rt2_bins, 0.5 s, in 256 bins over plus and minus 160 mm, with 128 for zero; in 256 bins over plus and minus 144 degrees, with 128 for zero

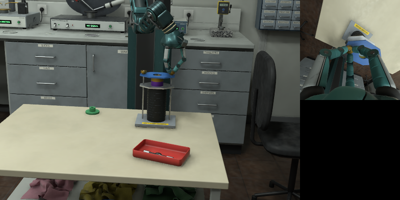R 411 379 242, 0 0 -100, 42 -91 0, 14, tips 0 -15 152, 13 8 153, -13 8 152. Base. Camera 1868 1031 602, -85 -44 -30, -46 89 3

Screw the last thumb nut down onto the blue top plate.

0 127 128 135 128 128 104 231 128 128 128 128 128 128 128 128 128 128 128 128
